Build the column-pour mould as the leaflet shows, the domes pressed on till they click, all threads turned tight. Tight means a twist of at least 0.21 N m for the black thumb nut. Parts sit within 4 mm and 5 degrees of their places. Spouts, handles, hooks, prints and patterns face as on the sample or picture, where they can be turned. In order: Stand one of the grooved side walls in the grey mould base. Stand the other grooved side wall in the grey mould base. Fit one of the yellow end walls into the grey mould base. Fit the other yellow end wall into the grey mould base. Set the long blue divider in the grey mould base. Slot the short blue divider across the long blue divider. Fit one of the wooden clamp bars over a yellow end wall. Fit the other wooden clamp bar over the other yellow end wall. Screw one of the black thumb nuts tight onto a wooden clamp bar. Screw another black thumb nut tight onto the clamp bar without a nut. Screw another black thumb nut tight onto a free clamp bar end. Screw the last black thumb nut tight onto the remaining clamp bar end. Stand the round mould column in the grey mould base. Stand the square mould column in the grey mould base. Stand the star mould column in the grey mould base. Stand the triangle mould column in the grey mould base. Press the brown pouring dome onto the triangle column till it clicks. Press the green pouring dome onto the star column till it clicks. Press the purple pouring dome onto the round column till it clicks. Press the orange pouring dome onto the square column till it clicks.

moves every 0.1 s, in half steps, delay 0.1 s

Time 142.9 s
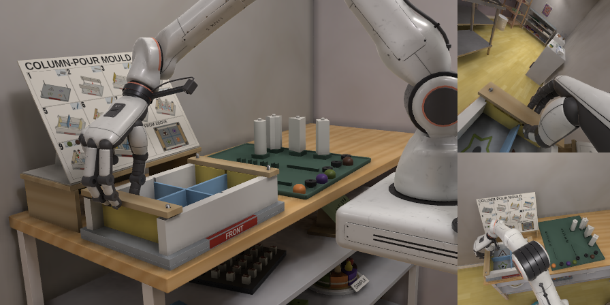C513 R442573496501600499439500421035t522538676i534594678m509594678r486561579l469560572e546459505

R503504500498500501500
R503502500
hold
R503500500500500500500
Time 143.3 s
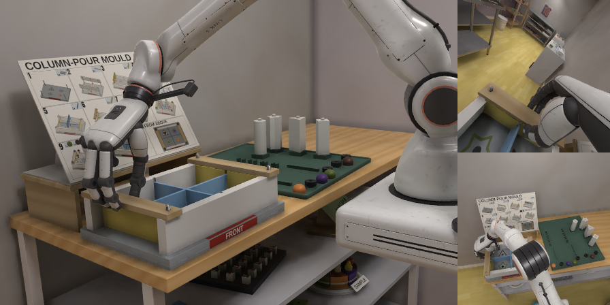C513 R442574496501600498438499421035t522538676i534594678m509594678r486561579l469560572e545459505

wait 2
R503500500500500500500t500510498i499494499m500495499
Rt500501500i500499500m500499500
Rt500499500i500501500m500501500
Rt500499500i500502500m500502500
Rt500498500i500502500m500502500
Rt500498500i500503500m500503500
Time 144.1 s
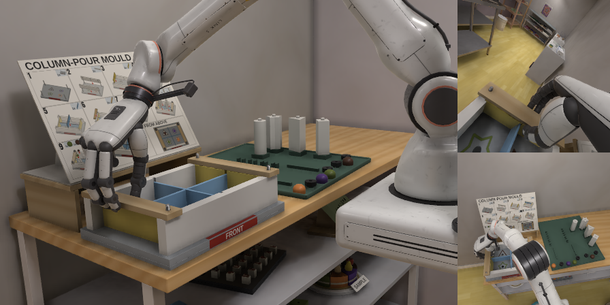C513 R442574496501600498438499421039t522536677i534597679m509596678r486561579l469560572e545459505

Rt500496500i500505500m500504500r500497504l501497503
Rt500497500i500504500r500496505l500498504
Rr500497509l501497508
Rr500499506l501499505
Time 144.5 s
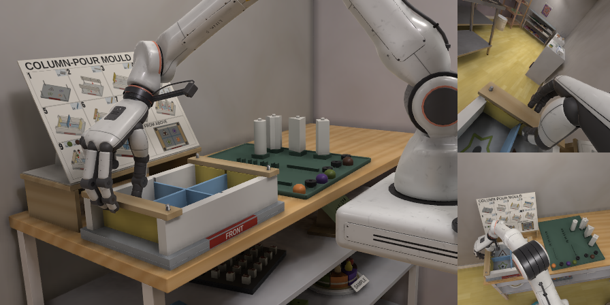C513 R442574496501600498438499421047t522533677i534601679m509600678r486557585l469557577e545459505

R503492500i500499500
R503486500r500500503l501500502
R506478501r500500503l500500502
R509470506500502500500r500500503l500500502
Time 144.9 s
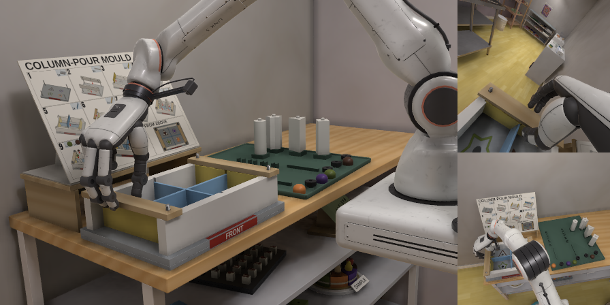C513 R442572496501600498438499421047t522532677i534600679m509600678r486557590l469556581e546458505

R518464514500504500500r500500503l500500502
R530464525500508500500r500500503l501500502
R542468539500512500500
R552472549500514500500l501499501
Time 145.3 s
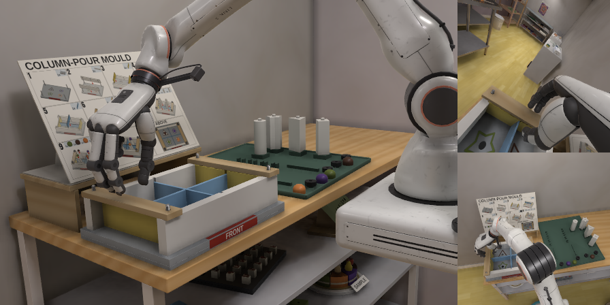C513 R448565501501600498434499425047t522532677i534600679m509600678r486557594l470556584e554454505

R563480561500518500500l500499501
R574490570502520499500
R580498575500522497500
R582500577500522497500
